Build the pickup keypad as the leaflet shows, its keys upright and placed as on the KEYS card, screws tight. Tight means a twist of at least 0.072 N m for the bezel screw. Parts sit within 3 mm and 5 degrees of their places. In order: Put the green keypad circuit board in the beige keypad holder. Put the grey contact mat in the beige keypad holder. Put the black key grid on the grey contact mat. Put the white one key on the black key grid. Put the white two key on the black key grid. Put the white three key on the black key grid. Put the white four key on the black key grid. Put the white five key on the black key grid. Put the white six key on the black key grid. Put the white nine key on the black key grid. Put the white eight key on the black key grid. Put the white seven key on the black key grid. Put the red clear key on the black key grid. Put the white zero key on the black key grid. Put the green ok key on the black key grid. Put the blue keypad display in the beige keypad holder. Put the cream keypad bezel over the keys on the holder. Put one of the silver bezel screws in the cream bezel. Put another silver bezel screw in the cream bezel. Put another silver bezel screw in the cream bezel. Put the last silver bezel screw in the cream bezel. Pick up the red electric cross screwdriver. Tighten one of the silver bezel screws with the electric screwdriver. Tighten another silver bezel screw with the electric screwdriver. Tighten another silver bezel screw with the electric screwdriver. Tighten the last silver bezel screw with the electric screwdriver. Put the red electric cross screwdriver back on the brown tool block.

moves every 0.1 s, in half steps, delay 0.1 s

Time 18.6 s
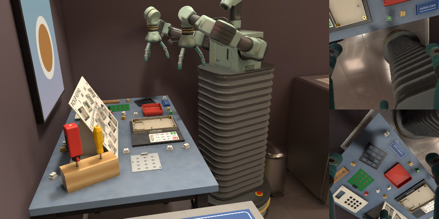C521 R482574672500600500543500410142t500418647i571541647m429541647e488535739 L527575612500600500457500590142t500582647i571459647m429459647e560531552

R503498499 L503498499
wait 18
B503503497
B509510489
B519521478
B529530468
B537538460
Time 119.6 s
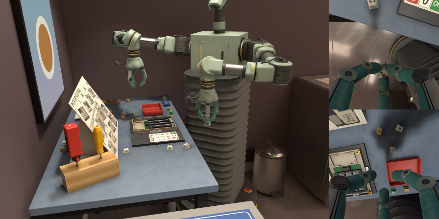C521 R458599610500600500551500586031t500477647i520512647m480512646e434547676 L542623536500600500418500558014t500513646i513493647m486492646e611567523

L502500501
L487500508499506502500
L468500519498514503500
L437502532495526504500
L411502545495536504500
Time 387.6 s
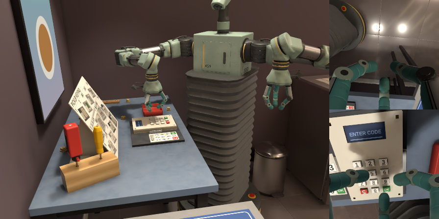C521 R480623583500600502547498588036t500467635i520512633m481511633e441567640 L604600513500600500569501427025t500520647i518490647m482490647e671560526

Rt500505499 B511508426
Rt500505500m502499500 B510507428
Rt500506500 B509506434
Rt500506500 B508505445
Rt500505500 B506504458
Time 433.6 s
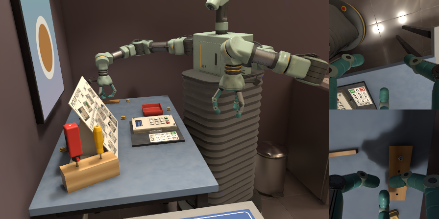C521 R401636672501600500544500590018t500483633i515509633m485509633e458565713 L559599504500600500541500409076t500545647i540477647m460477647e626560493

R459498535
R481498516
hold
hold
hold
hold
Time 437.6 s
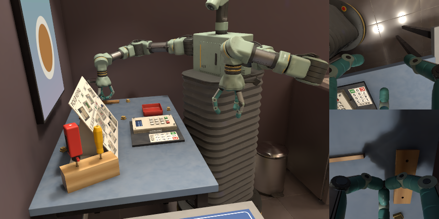C521 R404636664500600500544500590005t500490632i510505632m491505632e457566710 L560599504500600500541500409076t500545647i540477647m460477647e626560493

R593492387
R593492387
R589492384
R588492383
R583492380
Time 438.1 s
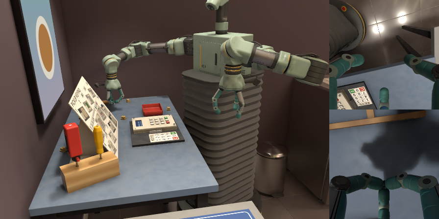C521 R422635640499600500544500590005t500490632i510505632m491505633e454567704 L560600504500600500541500409076t500545647i540477647m460477647e626560493

R581492379
R577492378
R573492376498500499500
R567490374
R564490372
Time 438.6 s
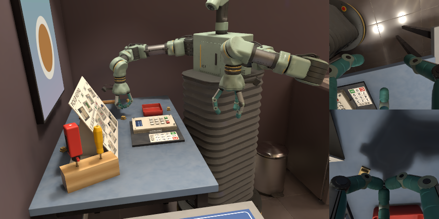C521 R438634614500600500544500590005t500490632i510505632m491505633e449569686 L560600504500600500541500409076t500545647i540477647m460477647e626560493

R561490369
R559492368
R555492368
R550492367
R549492366
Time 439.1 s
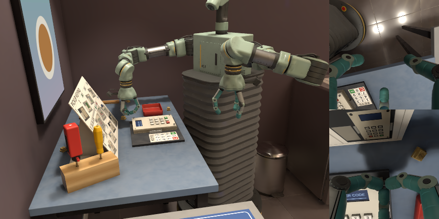C521 R450633583500600500544500590005t500490632i510505632m491505633e449570654 L560600504500600500541500409076t500545647i540477647m460477647e627560493

R549492366
R547492372
R542494386
R531504417
R518516452
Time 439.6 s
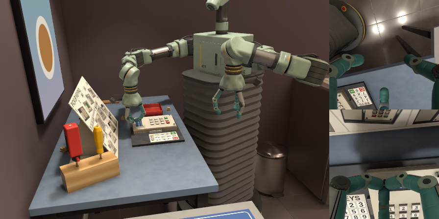C521 R458632559500600500544499590005t500490632i510505632m491505633e456569631 L560600503500600500541500409076t500545647i540477647m460477647e627560493

R508516481
hold
hold
hold
R503498502
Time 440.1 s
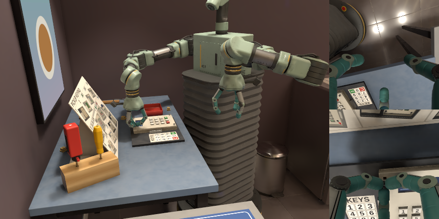C521 R459634554500600500544500590005t500490632i510505632m491505633e460570625 L560600504500600500541500409076t500545647i540477647m460477647e626560493

hold
R502500504
R499504504499500497500
R499506504
R499508504
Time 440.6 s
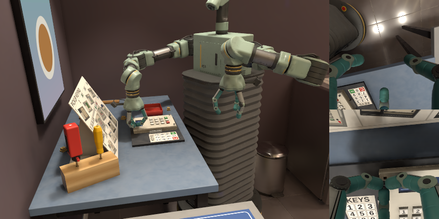C521 R460635554501600500544500590005t500490632i510505632m491505633e460570625 L560600504500600500541500409076t500545647i540477647m460477647e626560493

R502506504501500498500
R502506504
R501506503
R499506502
hold
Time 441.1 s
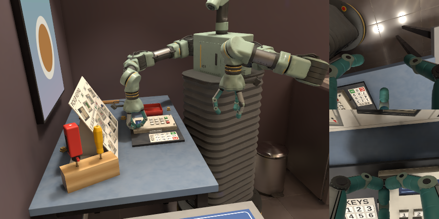C521 R460637554502600500544499590005t500490632i510505632m491505633e460572625 L560600504500600500541500409076t500545647i540477647m460477647e626560493

R502500501
R504500501
R505500503
R504498505
R500498507
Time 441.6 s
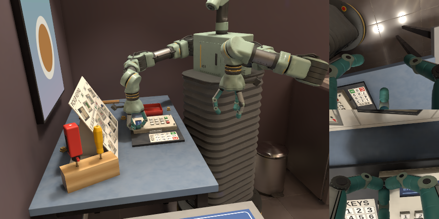C521 R460638554502600500544499590005t500490632i510505632m491505633e461572624 L560600504500600500541500409076t500545647i540477647m460477647e626560493

hold
hold
R501498503
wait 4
R499496504
hold
hold
Rt500501499i499499499m501499499
Rt500499500i499500500m501500500
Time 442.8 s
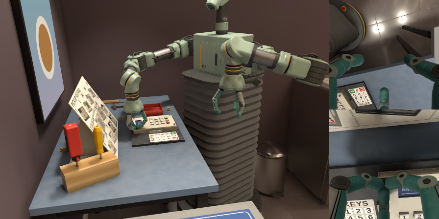C521 R460638554502600500544499590005t500490632i510505632m491505633e460572625 L560600504500600500541500409076t500545647i540477647m460477647e626560493

Rt500498500i501501500m499501500
Rt500497500i503502500m497502500
Rt500496500i504502500m496502500
R502498504t500495500i505503500m495503500
Rt500496500
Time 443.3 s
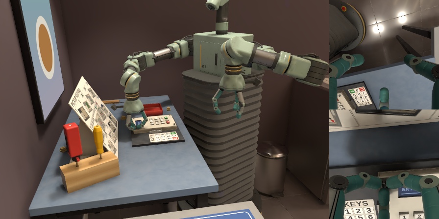C521 R460638554502600500544499590011t500486633i512506633m488507633e460572625 L560600504500600500541500409076t500545647i540477647m460477647e626560493

hold
hold
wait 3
R501494503
R501490503
R501484503
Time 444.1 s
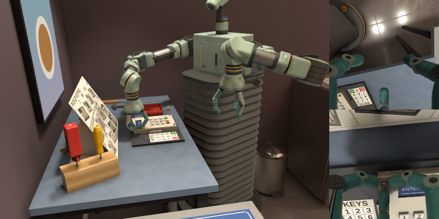C521 R460638555502600500544499590019t500482633i516509633m485509633e460572625 L560600504500600500541500409076t500545647i540477647m460477647e626560493

R501480503
R501478503
R501480503
R502486504
hold
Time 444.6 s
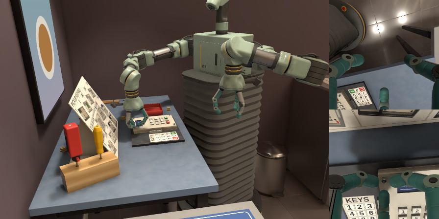C521 R460634554502600500544499590019t500482633i516509633m485509633e460570625 L560600504500600500541500409076t500545647i540477647m460477647e626560493

hold
hold
R500488514
R498478530
R495468564
R493462595
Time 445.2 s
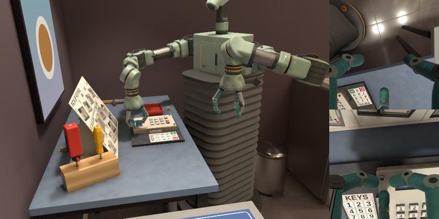C521 R460633556502600500544499590019t500482633i516509633m485509633e459569627 L560600503500600500541500409076t500545647i540477647m460477647e626560493

R492460621
R491458632500500500500e456486620
R491456637
R491456637
R491458637
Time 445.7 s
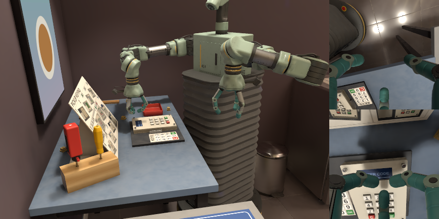C521 R458624582501600500544500590019t500482633i516509633m485509633e449564655 L560599504500600500541500409076t500545647i540477647m460477647e627560493

R491458637
R491458637500500500500
R491456637
R491456637
R492456638
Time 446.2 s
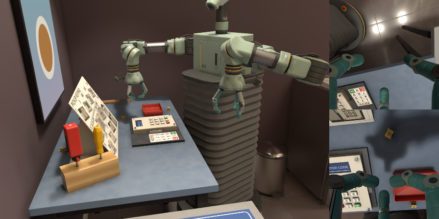C521 R456616607501600499544500590019t500482633i516509633m485509633e447560677 L560600504500600500541500409076t500545647i540477647m460477647e627560493

R492458638
R491458637502500501500
R491458637
R491458637
R492458635
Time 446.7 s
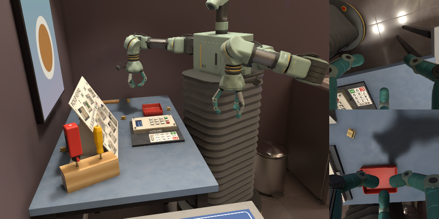C521 R455608635500600499544501590019t500482633i516509633m485509633e454555706 L560600504500600500541500409076t500545647i540477647m460477647e627560493

R492460631
R493464612
R496472587
R498482552
hold
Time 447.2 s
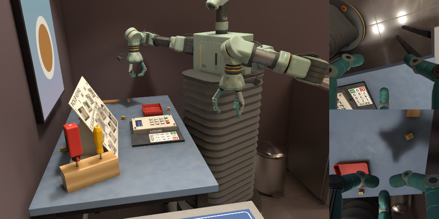C521 R453600660500600499544501590019t500482633i516509633m485509633e468554728 L560599504500600500541500409076t500545647i540477647m460477647e626560493

hold
hold
R502498501
hold
B500502498
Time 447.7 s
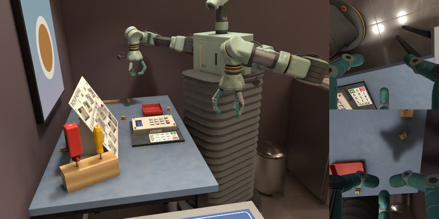C521 R453599663500600500544500590019t500482633i516509633m485509633e470554730 L559600504500600500541500409076t500545647i540477647m460477647e626560493

B500507490
B500515480
B501523469
B501531458
B501538448
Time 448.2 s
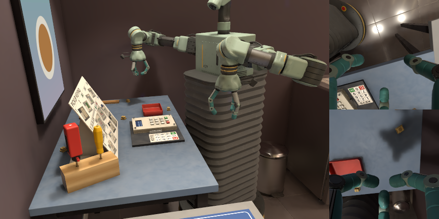C521 R459600666500600500550500587019t500482633i516509633m485509633e478554731 L554599500500600500535500406076t500545647i540477647m460477647e622560486

B502544440
B503549433
B504553427
B504557422
B504560418
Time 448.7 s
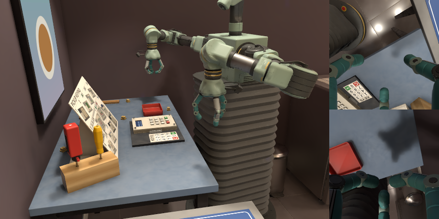C521 R482599671500600500569500573019t500482633i516509633m485509633e513554730 L536599487500600500512500401076t500545647i540477647m460477647e600560459

B504561416
B505561416
B504560418
B504558420
B504555425
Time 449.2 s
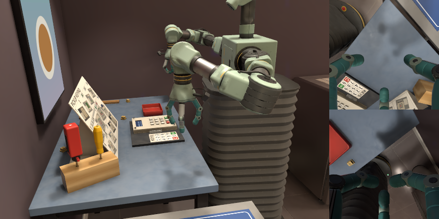C521 R511599668500600500587500549019t500482633i516509633m485509633e559554716 L509600476500600500482500402076t500545647i540477647m460477647e562560432

B503551430
B502546438
B502540446
B502533455
B501525464
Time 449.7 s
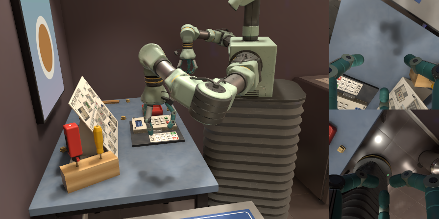C521 R532599660500600500596500528019t500482633i516509633m485509633e591554696 L487600474500600501460501408076t500545647i540477647m460477647e526560419

B500518475
B500510487
hold
hold
hold
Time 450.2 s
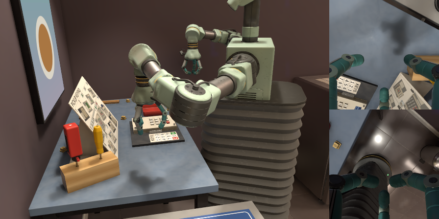C521 R538599658500600500598500522019t500482633i516509633m485509633e601554687 L480600475500600500454500411076t500545647i540477647m460477647e514560417

hold
hold
hold
L481490492500484500500
L459480489500468500500
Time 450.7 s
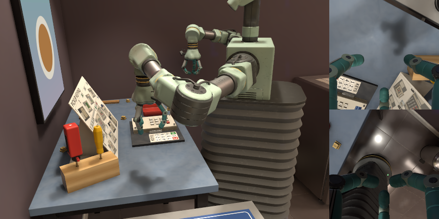C521 R538599658500600500597500522019t500482633i516509633m485509633e601554687 L480600475500600500455500411076t500545647i540477647m460477647e514560416

L428466482500444500500
L405458476500430500500
L390454470500418500500
L386452468500414500500e453466540
L386450468499412502500e449452545
